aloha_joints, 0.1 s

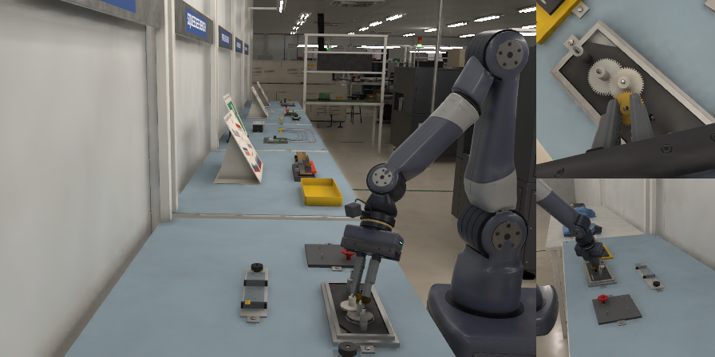R joints -13 9 126 47 33 92, 348 157 50, 23 46 -86, 89 -45 0, 13. Torso joints 434. Camera 454 1160 481, 8 -97 -21, -100 -8 2
[-0.226, 0.165, 2.203, 0.816, 0.570, 1.612, 0.12, 0.434]

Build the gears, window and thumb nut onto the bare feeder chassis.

[-0.228, 0.166, 2.203, 0.816, 0.569, 1.613, 0.22, 0.434]
